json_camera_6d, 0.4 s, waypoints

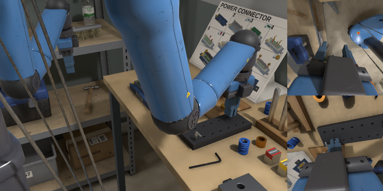R 268 48 888, 0 84 54, -89 24 -38, 4. L -277 -113 1085, 4 81 59, 21 57 -79, 54. Base. Camera 545, -2 -87 -50
{"right": {"position": [0.268, 0.048, 0.888], "rotation": [0.455, 0.485, -0.747, -0.891, 0.245, -0.383], "gripper": 0.004}, "left": {"position": [-0.277, -0.113, 1.085], "rotation": [0.977, -0.154, 0.148, 0.210, 0.570, -0.794], "gripper": 0.054}, "base": [0.000, 0.000, 0.000]}

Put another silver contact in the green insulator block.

{"right": {"position": [0.260, -0.006, 0.859], "rotation": [0.547, 0.436, -0.714, -0.836, 0.332, -0.437], "gripper": 0.006}, "left": {"position": [-0.277, -0.113, 1.085], "rotation": [0.977, -0.154, 0.148, 0.210, 0.570, -0.794], "gripper": 0.054}, "base": [0.000, 0.000, 0.000]}
